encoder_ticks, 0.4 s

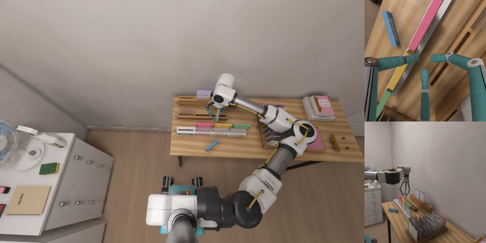R joints 92 49 -86 114 97 -95 66, 520 -190 176, -9 2 -100, 100 -1 -9, 25, tips 0 -20 199, 16 9 198, -16 9 199. Torso joints 360. Base. Camera 66 -8 1064, 42 2 -91, 3 -100 -1
3090,2606,1074,3351,3147,964,2803,25,0,-20,199,16,9,198,-16,9,199,360,0,0,2048

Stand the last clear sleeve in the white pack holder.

3104,2421,1057,3215,3125,978,2851,27,0,-20,200,18,10,200,-18,10,200,357,0,0,2048
